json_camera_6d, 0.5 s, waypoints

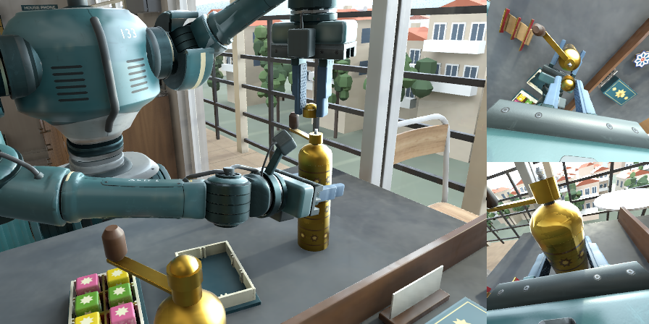R 135 39 642, 75 -6 66, 65 25 -72, 54. L 102 -83 561, 4 93 37, 81 18 -55, 25. Base. Camera 382, -4 -93 -36
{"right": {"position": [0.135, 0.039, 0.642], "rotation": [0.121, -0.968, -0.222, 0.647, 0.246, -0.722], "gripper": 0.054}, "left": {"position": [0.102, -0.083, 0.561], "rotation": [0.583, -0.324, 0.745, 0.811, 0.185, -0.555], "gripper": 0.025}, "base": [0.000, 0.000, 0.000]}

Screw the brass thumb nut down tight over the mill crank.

{"right": {"position": [0.134, 0.039, 0.642], "rotation": [0.119, -0.968, -0.219, 0.647, 0.243, -0.723], "gripper": 0.042}, "left": {"position": [0.114, -0.072, 0.585], "rotation": [0.583, -0.324, 0.745, 0.811, 0.184, -0.555], "gripper": 0.012}, "base": [0.000, 0.000, 0.000]}
